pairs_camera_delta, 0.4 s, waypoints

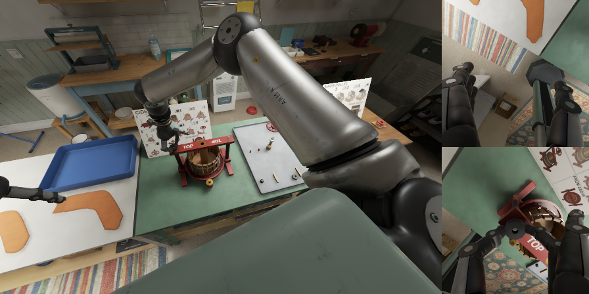R -222 -4 684, -2 61 79, 37 -73 57, 26, tips 0 -23 145, 23 89 140, 0 21 146, -23 93 137. L -480 160 341, -17 70 69, 77 -34 54, 126, tips 0 76 145, 23 -74 147, 0 -74 147, -23 -74 147. Base. Head -24 52. Camera 1593, 2 -61 -79

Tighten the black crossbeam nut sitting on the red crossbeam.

R: position x=+2 y=+0 z=+0 rotation rx=-1.2 ry=+30.8 rz=+40.0 grip=-15 thumb thumb_x=+0 thumb_y=+28 thumb_z=-12 index index_x=+0 index_y=+0 index_z=+0 middle middle_x=+0 middle_y=-38 middle_z=-21 ring ring_x=+0 ring_y=-9 ring_z=+5 | L: position x=+0 y=+0 z=+0 rotation rx=-0.1 ry=+0.0 rz=+0.0 | base forward=+0 left=+0 turn_left=+0.0
